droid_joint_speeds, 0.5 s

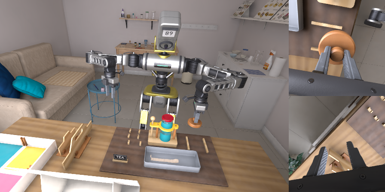R joints 100 77 -88 127 -85 95 -100, 350 -300 228, 9 0 -100, 50 87 5, 41. L joints 86 57 -85 113 -92 92 -33, 407 233 170, 1 0 -100, -100 -1 -1, 26. Torso joints 384. Base. Camera 1206 47 720, -87 -13 -48, -17 98 4

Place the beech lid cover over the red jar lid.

[0.00, 0.00, -0.01, 0.00, 0.00, -0.01, 0.00, 0.62, 0.33, -0.52, 0.17, -0.32, 0.32, 0.34, 0.31, 1.00, 0.002, 0.000, 0.000, 0.000]
